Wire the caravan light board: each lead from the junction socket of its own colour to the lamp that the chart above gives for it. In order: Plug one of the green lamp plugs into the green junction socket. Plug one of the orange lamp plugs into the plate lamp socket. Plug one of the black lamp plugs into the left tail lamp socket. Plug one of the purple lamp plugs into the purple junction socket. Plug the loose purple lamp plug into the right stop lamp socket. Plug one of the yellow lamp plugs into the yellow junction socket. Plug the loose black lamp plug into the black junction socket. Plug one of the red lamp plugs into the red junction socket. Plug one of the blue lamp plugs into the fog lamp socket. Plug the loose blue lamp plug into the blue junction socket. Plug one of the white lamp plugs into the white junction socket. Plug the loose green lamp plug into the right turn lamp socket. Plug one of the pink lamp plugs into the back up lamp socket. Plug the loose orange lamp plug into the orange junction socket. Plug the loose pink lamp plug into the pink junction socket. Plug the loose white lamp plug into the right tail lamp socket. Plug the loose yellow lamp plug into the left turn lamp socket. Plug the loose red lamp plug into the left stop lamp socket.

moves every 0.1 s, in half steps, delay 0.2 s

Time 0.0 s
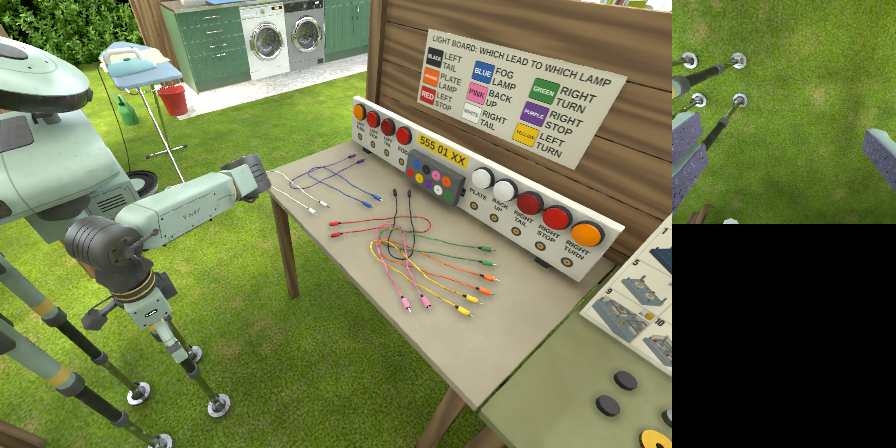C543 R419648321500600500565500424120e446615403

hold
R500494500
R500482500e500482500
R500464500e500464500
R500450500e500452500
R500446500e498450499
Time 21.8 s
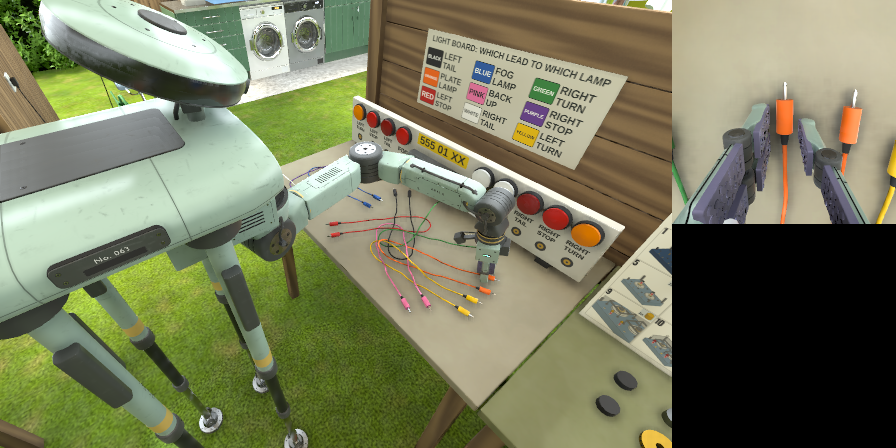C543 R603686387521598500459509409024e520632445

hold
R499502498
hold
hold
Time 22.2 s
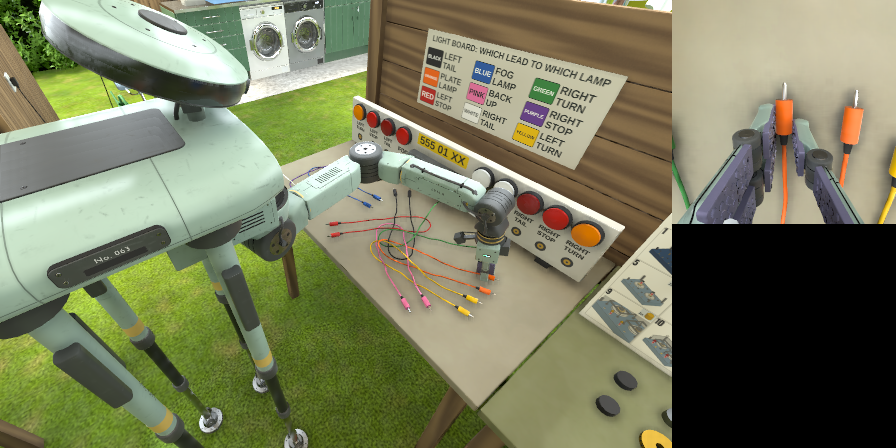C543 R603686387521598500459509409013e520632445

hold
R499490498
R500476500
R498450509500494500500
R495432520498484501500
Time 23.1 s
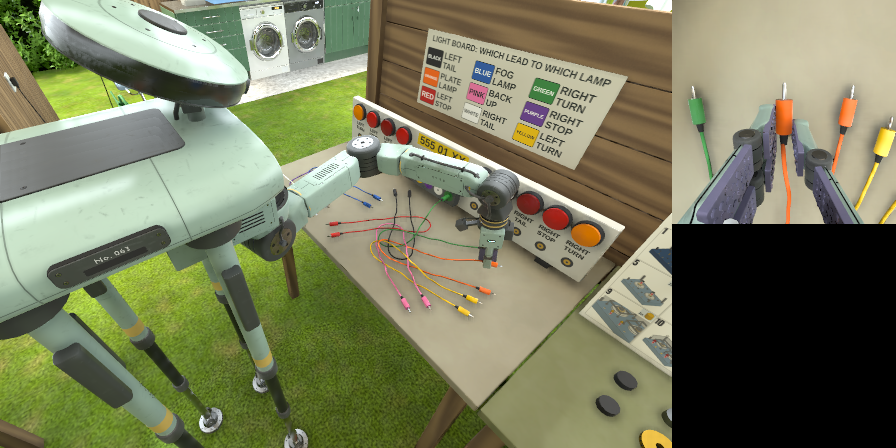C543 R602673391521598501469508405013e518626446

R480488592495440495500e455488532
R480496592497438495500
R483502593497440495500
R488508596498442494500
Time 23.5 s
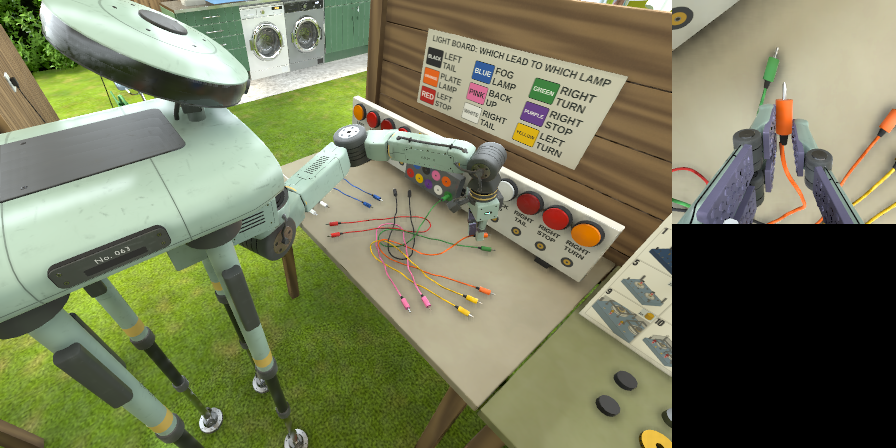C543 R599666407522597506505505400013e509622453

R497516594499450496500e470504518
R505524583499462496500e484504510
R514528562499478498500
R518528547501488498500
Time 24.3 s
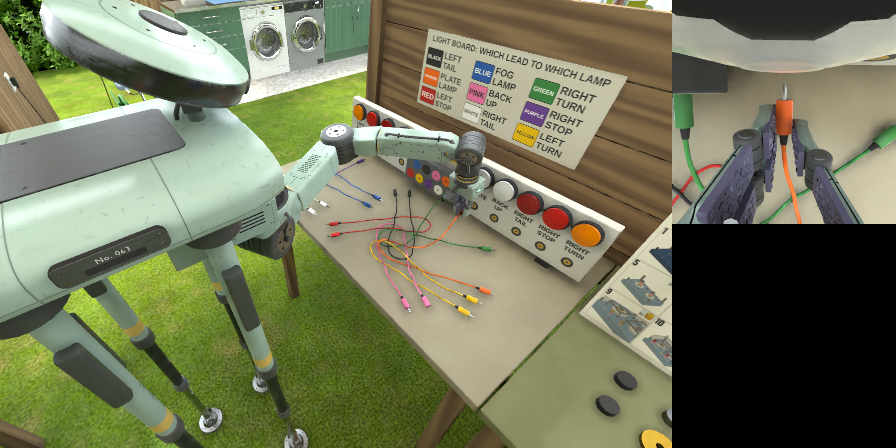C543 R599673440521596516560500420013e501625458

hold
hold
R507500504500498500500
R512500507
R515500509
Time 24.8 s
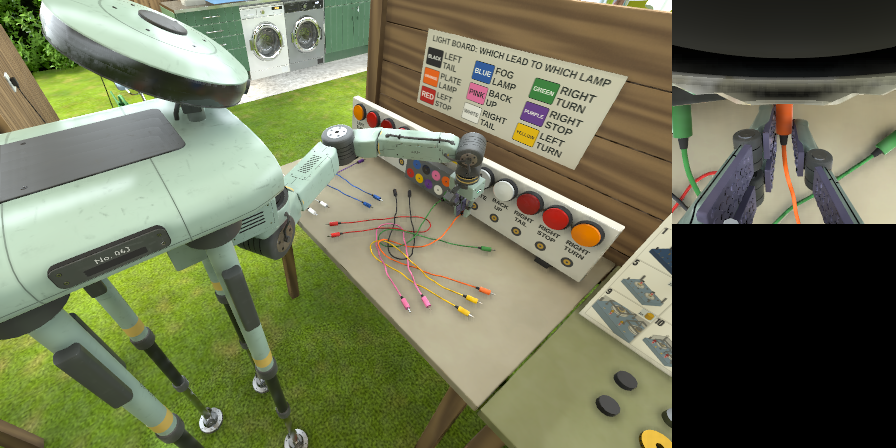C543 R599673440521596516559500419013e501626458

R512500507501500498500
R510500508503500495500
R508500508506500490500
R508498508509500487500
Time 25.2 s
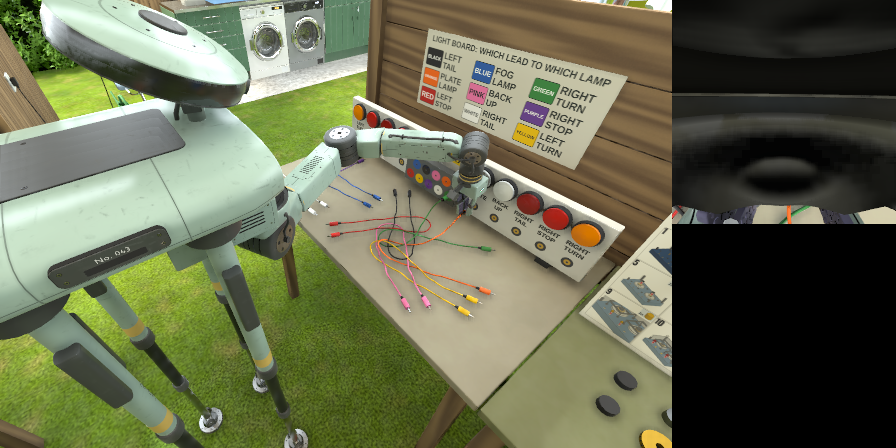C543 R602673442522596516560500420013e503626457

R508494506511500487500
R510494508509500487500
R511496510506500490500e493494504
R513498511e496494501
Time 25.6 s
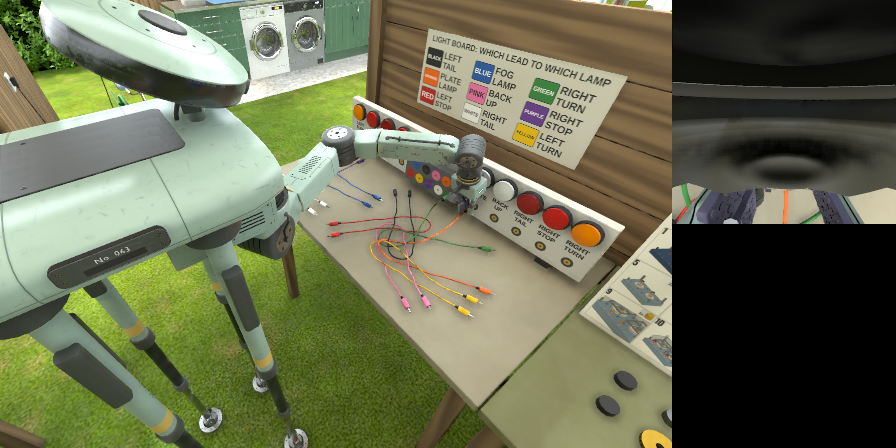C543 R603674443527594520560500420013e501626458

R516498512
R516498512
hold
R511498510
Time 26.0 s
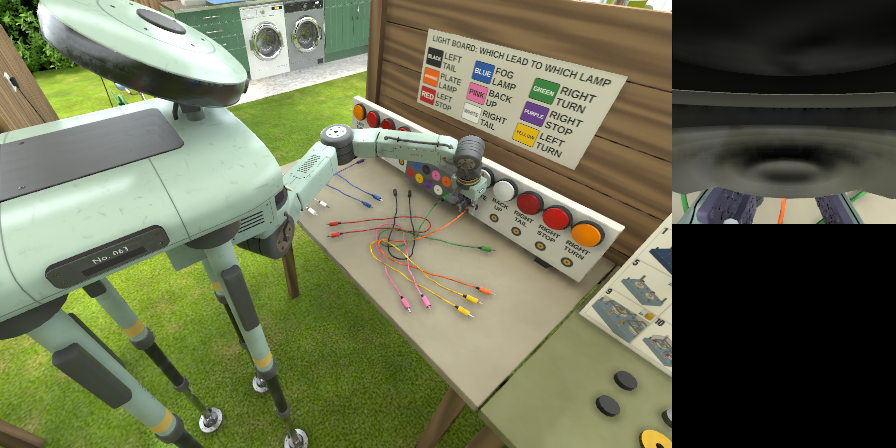C543 R605673444531592523560500420013e501625459

hold
hold
R505500505501500498500
R499500498500500500500
hold
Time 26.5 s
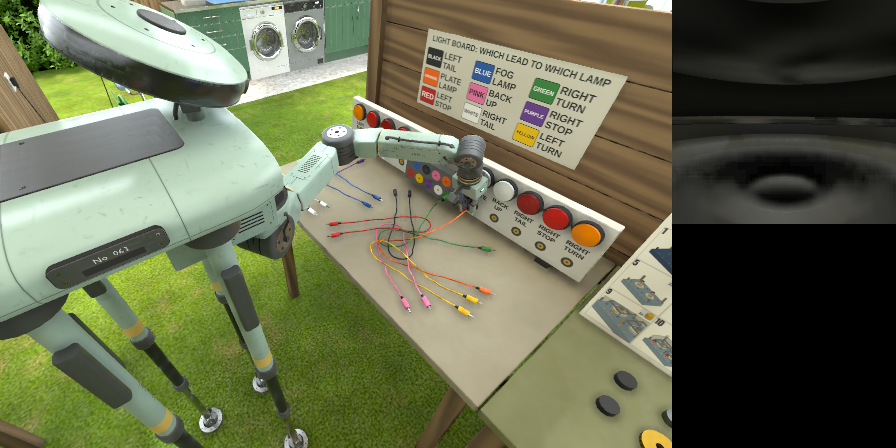C543 R605673444530593522560500420013e501625458

R499500498500500500511
hold
hold
hold
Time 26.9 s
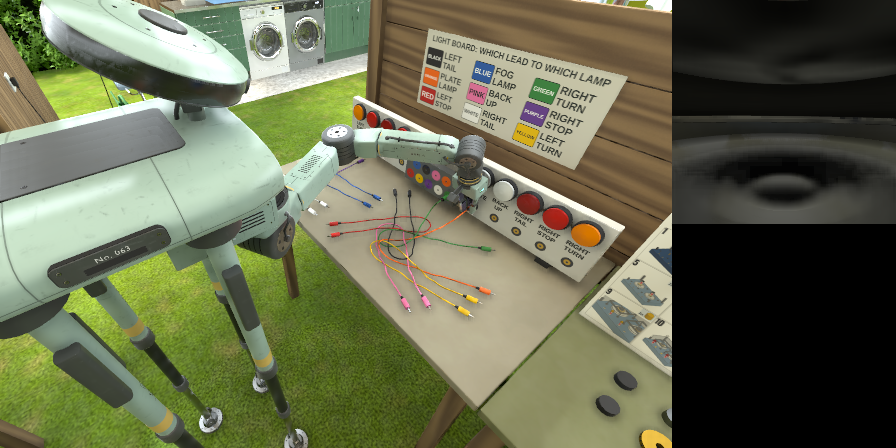C543 R605673444530593522560500420016e501625458

hold
hold
R493484496
R483470492500498500500
R459456486499490502500
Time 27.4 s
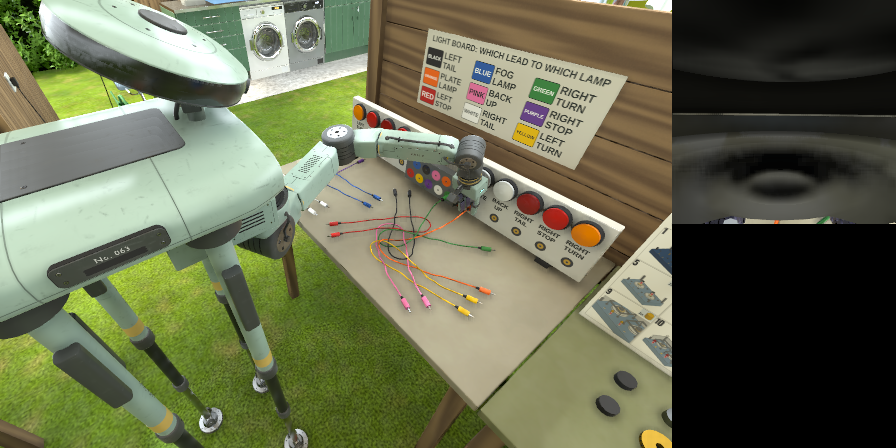C543 R605673444530593522560500420024e501625458

R435456490497482505500e466468511
R420470527493466506500e451470517
R413488572490454509500e440488524
R416502598487446512500e442500523
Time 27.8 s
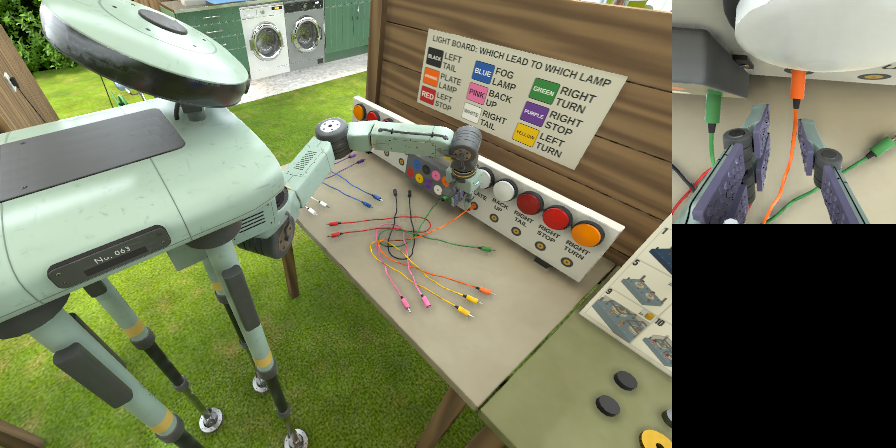C543 R595664442527593524567500426024e497621460

R418504606485442512500e445502520
R421508603486444508500e447504518
R426512598487450505500e449510517
R440524580491462504500e456514513
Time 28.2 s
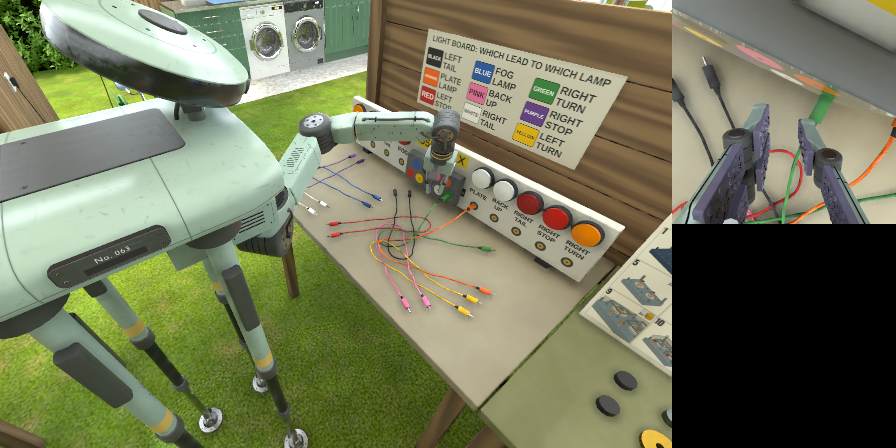C543 R580664459513597523588499452024e485620464

R454532562493474504500
R472532536497488503500
R486526518
R495516505500498500500
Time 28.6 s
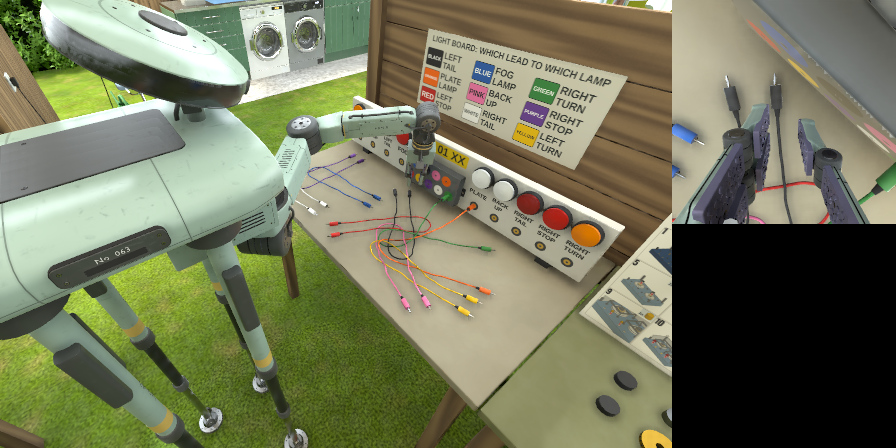C543 R567668476504598517598499479024e475623468

hold
hold
hold
R502518501502498499500
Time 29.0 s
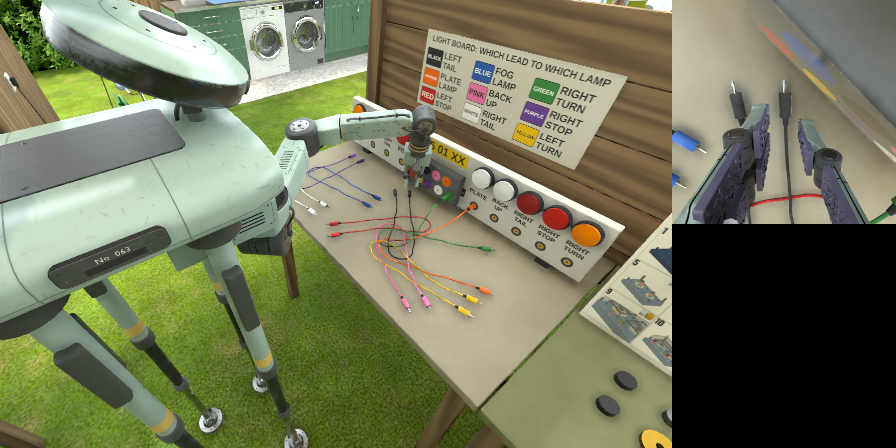C543 R565672479503599516598500482024e473625468

R502536501502496499500
R502550501500494500500
R502552499e501518502
R502542499e502512501
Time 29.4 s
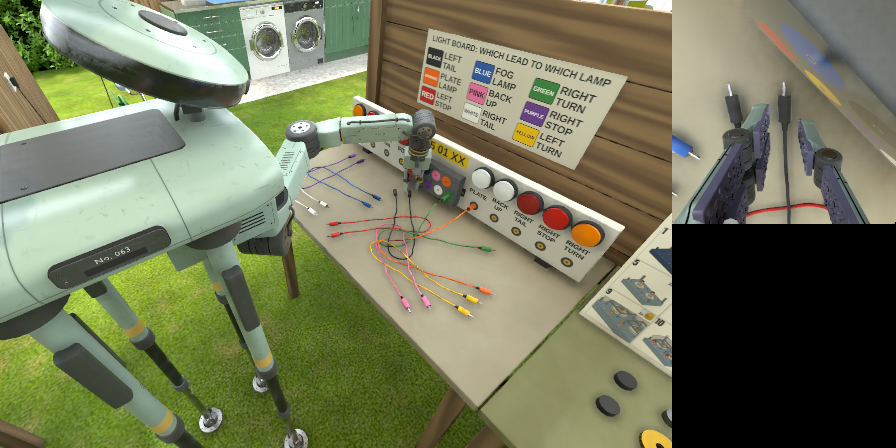C543 R565676479503598517599500483024e474627469

R500532500e501514502
R500518500500500500500
R500510500
hold
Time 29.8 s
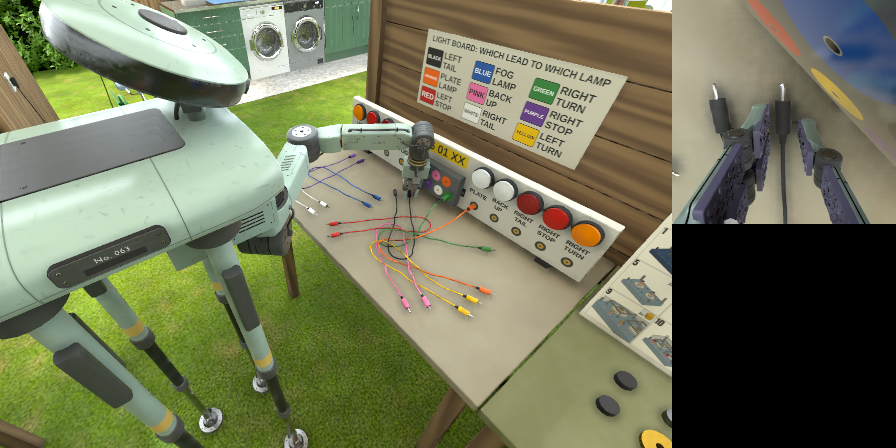C543 R566684479503598517599500485024e474630469

R500502500500500500476
hold
hold
hold
hold
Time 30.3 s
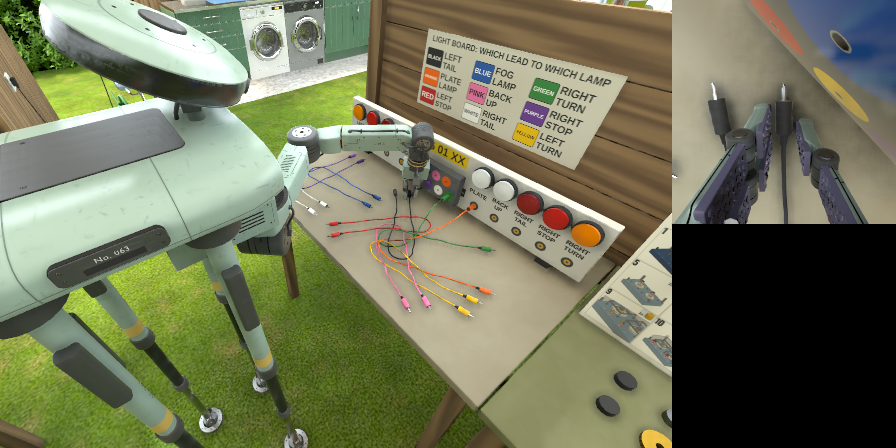C543 R565685479502598517599500485017e474631469

hold
hold
hold
R499490502
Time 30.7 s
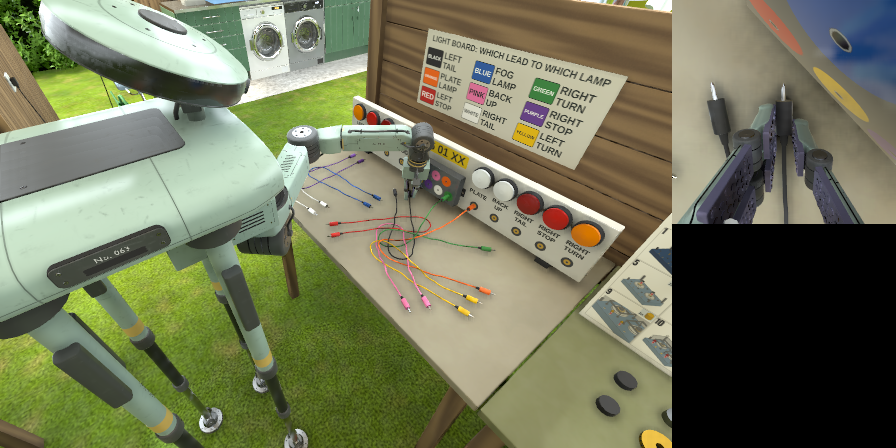C543 R566686479503598517599500485013e474631469

R495480505
R477474523
R457476540502502499500
R439484559502514499500e434492507
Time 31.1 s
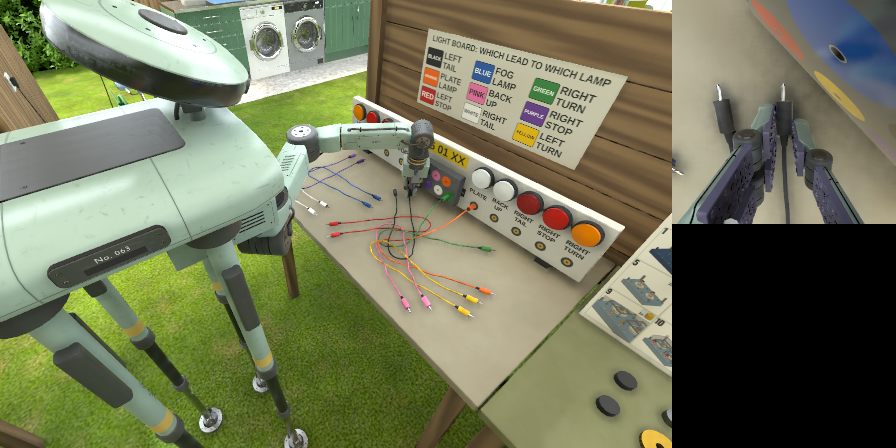C543 R565683480503598517599500485013e473630469

R430490566502526499500e423496506
R434472563504538499500e428488502
R444450556506546498500
R454432553506550498500
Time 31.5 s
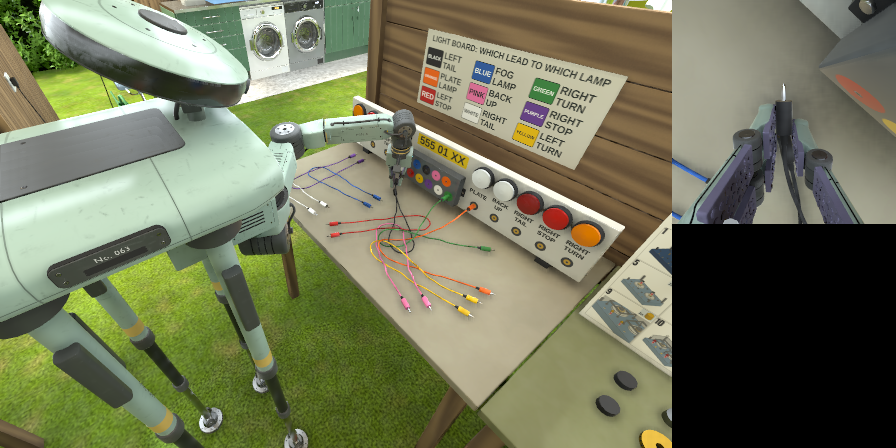C543 R554680490505598518597500475013e461629470

R456436555506552498500
R451456566505552497500
R447484576505548497500e453510496
R458506583503542497500e470516497
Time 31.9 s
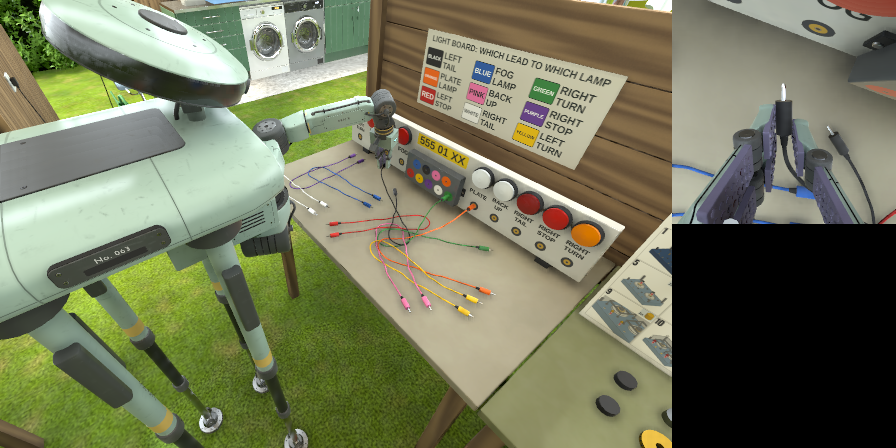C543 R543668502513597519583500444013e449626470

R475520579503534497500e494518502
R499530558504518499500
R515534542504508499500
R519526524
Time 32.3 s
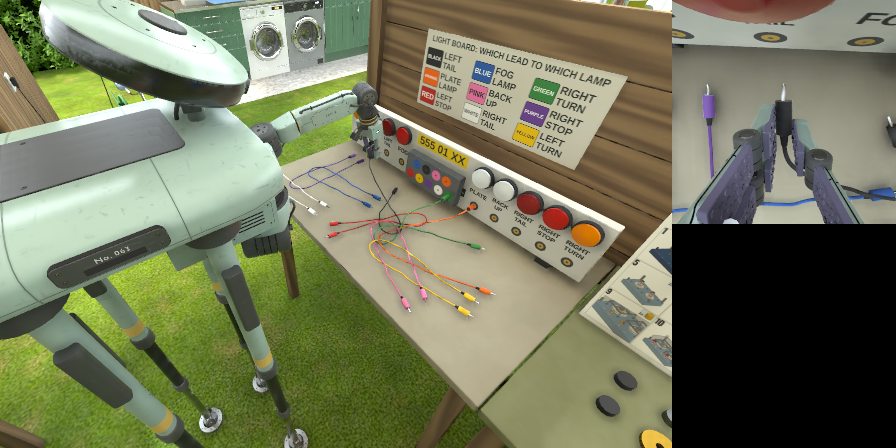C543 R535667518521597516562499421013e443629469

R514516513
R505506505
R502502501
hold
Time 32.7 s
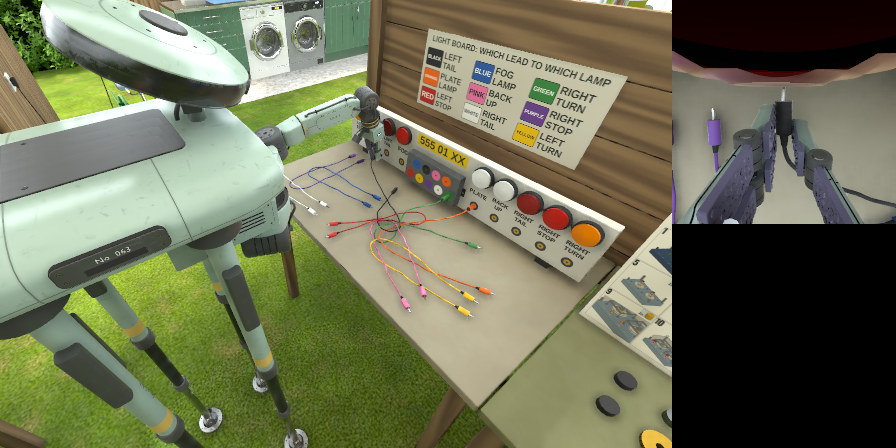C543 R537673524522596516559500419013e447632470

hold
R505500505498502501500
R513500511498504501500
R516500512
R513500511
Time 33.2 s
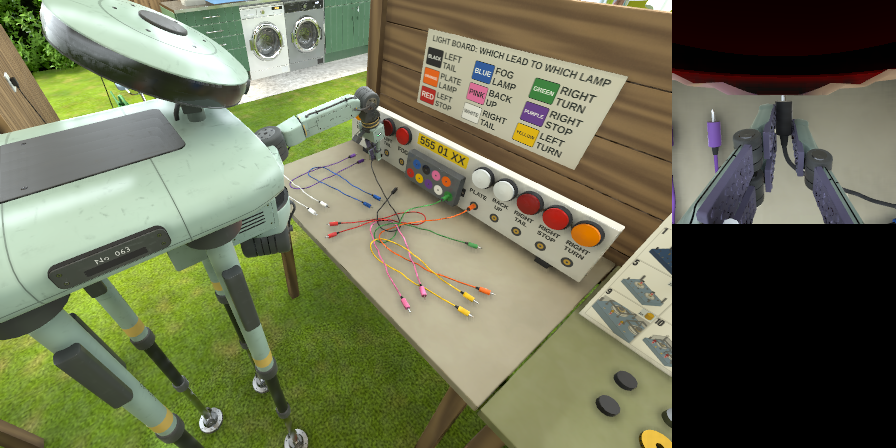C543 R538673525522596516559500419013e448632470

R510500508505500495500
R508500506508500490500
R506498507509500487500
R510494506509500487500
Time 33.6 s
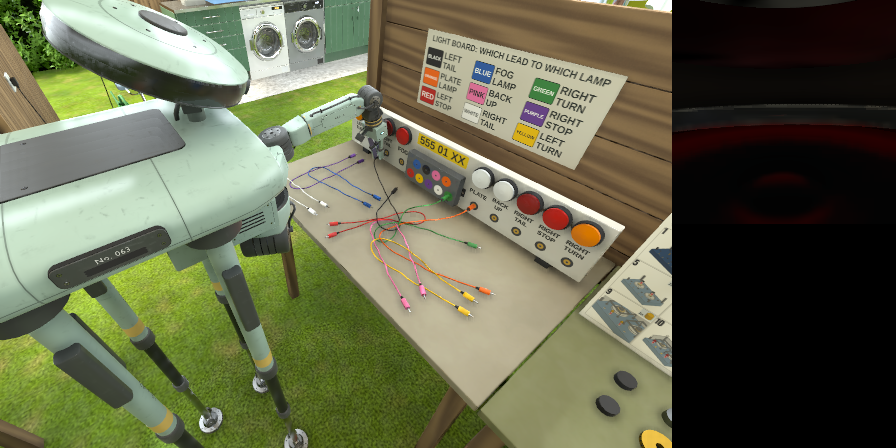C543 R541673527523596516558500418013e451632470

R510494506508500490500e483502498
R512496505506500492500
R514498507505502495500
R519500510
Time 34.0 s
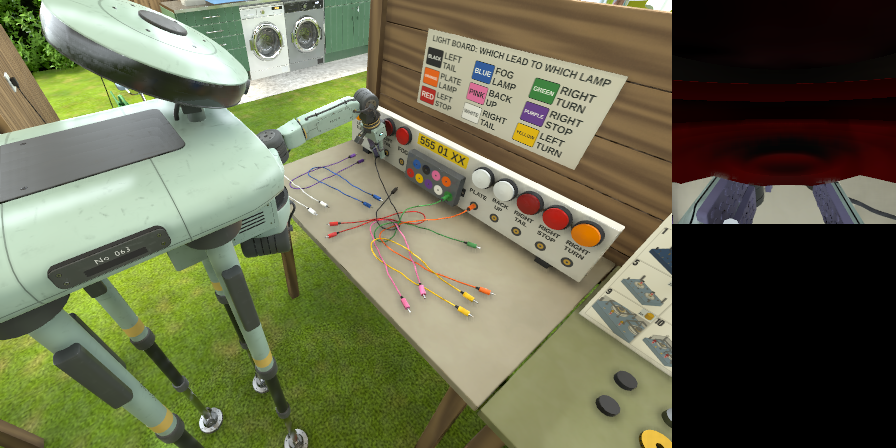C543 R542673528530593521558500418013e447634470

R521500511
R519500510
R517498508503500495500
hold
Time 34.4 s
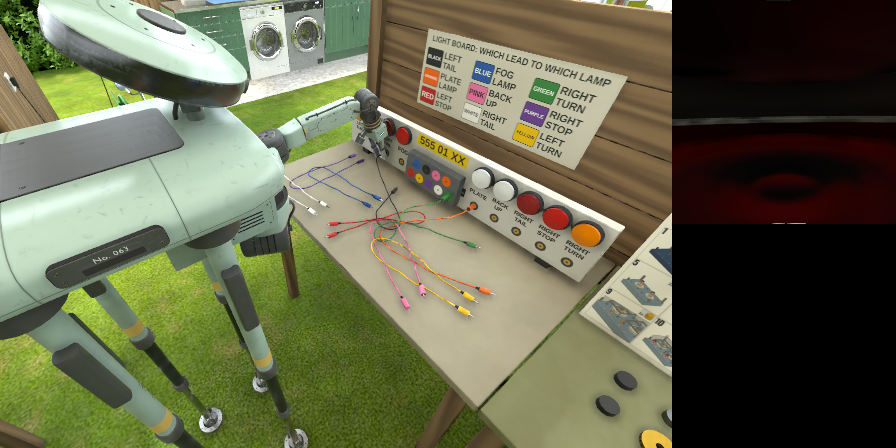C543 R543673529531593522558500418013e448634470

hold
hold
R514500505
hold
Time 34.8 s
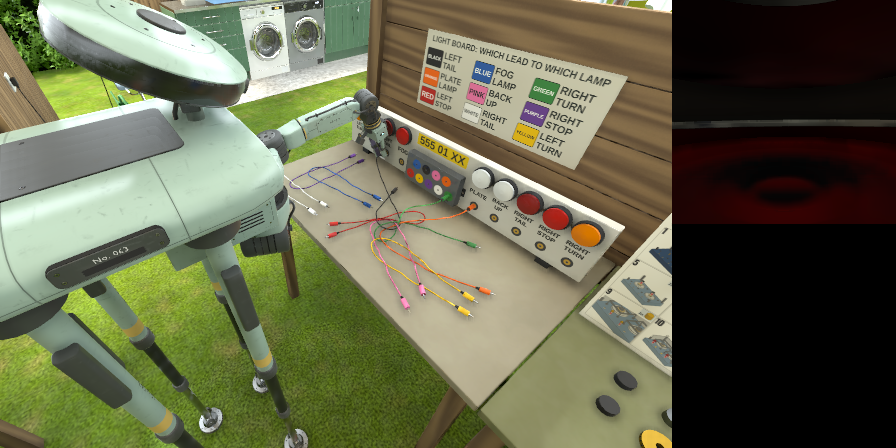C543 R544673529532592523558500418013e448635470

hold
R507500502
R499500498
R498500499
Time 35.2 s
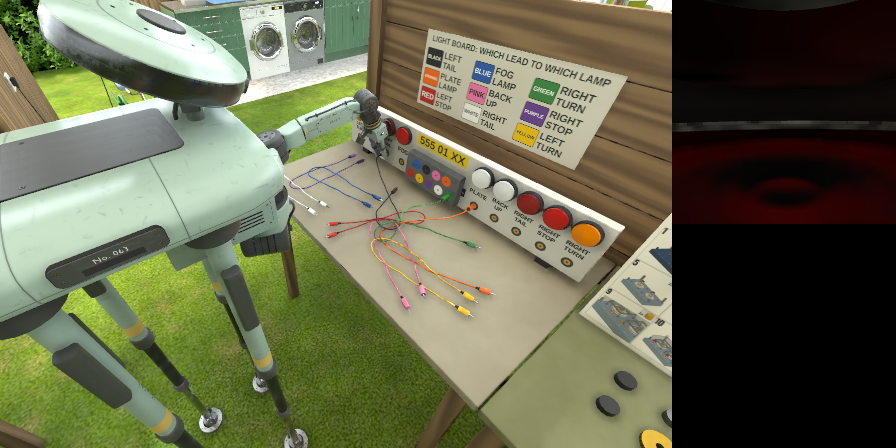C543 R544673529533592523558500419013e447635470

R498500499498500501511
hold
hold
hold
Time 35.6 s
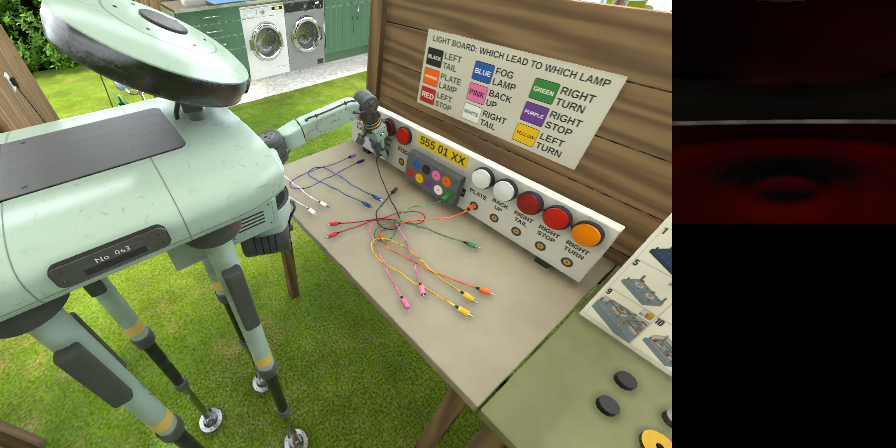C543 R544673529533592523558500419013e447635470

hold
hold
R495486497
R487472491
R467456477501500504500e472472495
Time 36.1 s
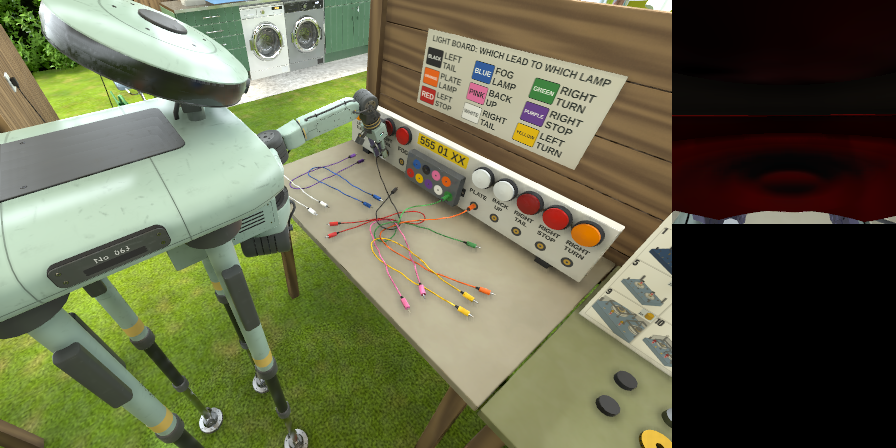C543 R543673529533592523558500419024e447635470

R444454475498500509500e461466492
R425470507495498514500e469470492
R414492549493496520500e495474495
R415510578493496522500e519478501
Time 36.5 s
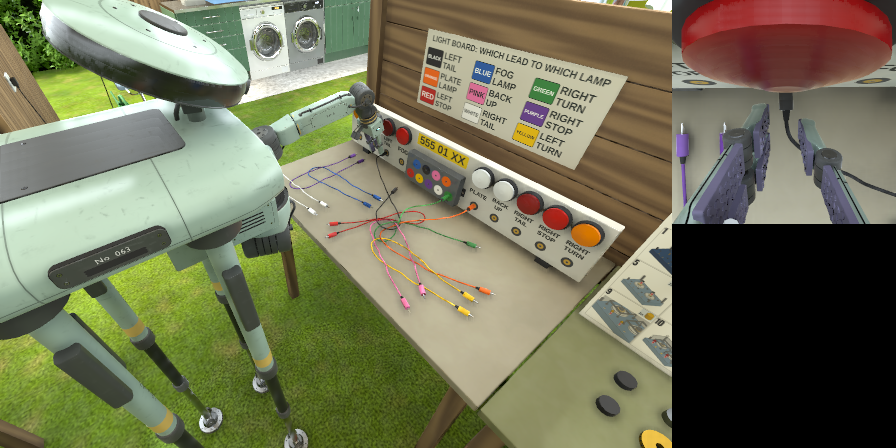C543 R537665526530593523558501419024e442630469

R425516584493496522500
R441524569496496517500
R458534552497496513500
R475534531
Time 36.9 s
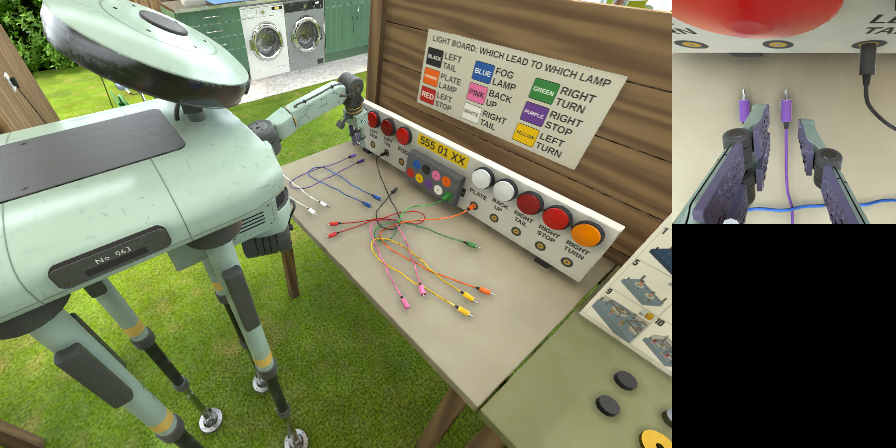C543 R520665539516597519560506420024e444626469

R489526515
R497514505
hold
hold
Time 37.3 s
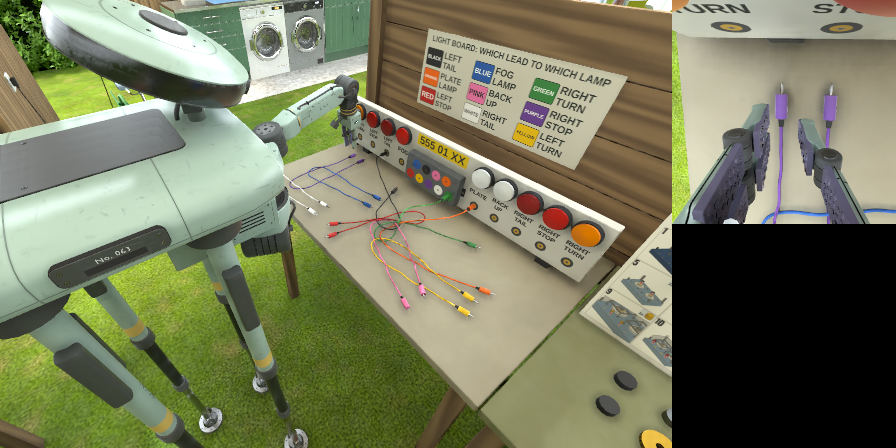C543 R514672546510598518561508421024e448628470

hold
R498518501
R497536503501502502500
R497550505
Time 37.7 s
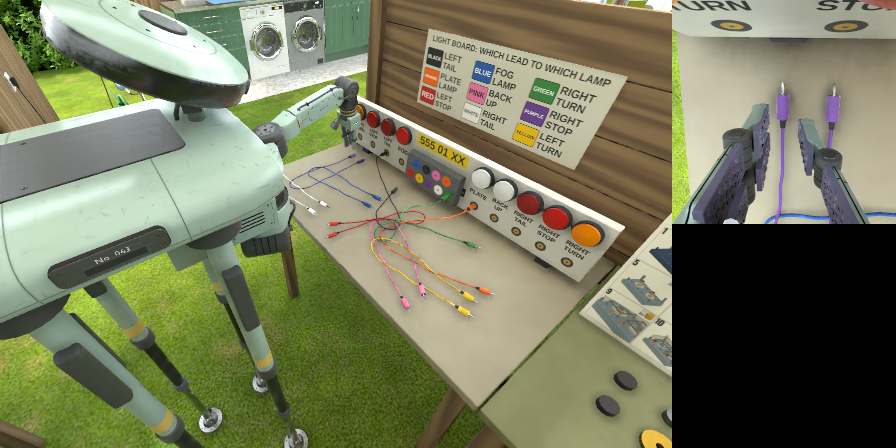C543 R514672546510598518561508421024e447629470

R499550504502502499500e492518502
R497544503
R497530503
R498520501
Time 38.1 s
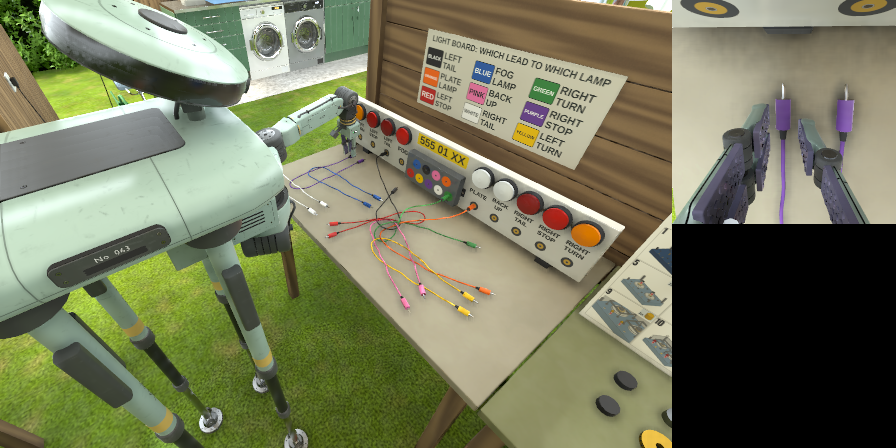C543 R513681547510598518560509420024e446633470

R500508500
R500502500
R500502500500500500476
hold
hold
